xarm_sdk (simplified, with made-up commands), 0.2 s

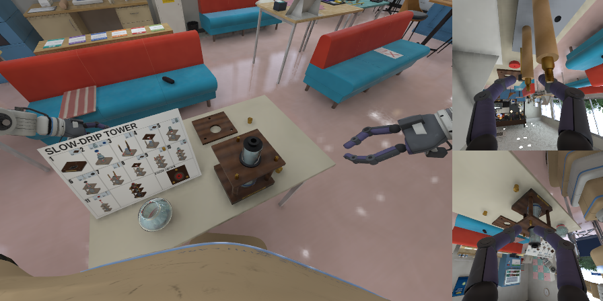R 358 -303 301, 18 55 -82, -95 32 0, 19, tips 0 -18 146, 0 18 147. L 493 493 157, 52 -48 -71, 68 73 0, 39, tips 0 27 146, 0 -28 146. Base. Head 4 54. Camera 94 6 635, 58 4 -81, 7 -100 0
right.set_servo_cartesian([358.4, -302.9, 300.7, 180.0, 35.1, -108.6])
right.set_gripper_position(130)
right.move_thumb(0.0, -18.1, 145.9)
right.move_index(0.0, 17.8, 146.7)
left.set_servo_cartesian([492.7, 493.2, 157.0, -179.7, 45.0, 137.3])
left.set_gripper_position(260)
left.move_thumb(0.0, 27.2, 145.8)
left.move_index(0.0, -28.0, 146.2)
base.move(0.0, 0.0, 0.0)
head.move(4.0, 54.0)

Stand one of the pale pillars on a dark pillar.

right.set_servo_cartesian([358.2, -302.9, 300.8, 179.9, 35.2, -108.6])
right.set_gripper_position(129)
right.move_index(0.0, 17.3, 146.7)
left.set_servo_cartesian([496.7, 489.6, 142.8, -180.0, 45.1, 137.3])
left.set_gripper_position(215)
left.move_thumb(0.0, 23.4, 145.8)
left.move_index(0.0, -24.0, 146.2)
base.move(-0.1, 0.2, 0.0)
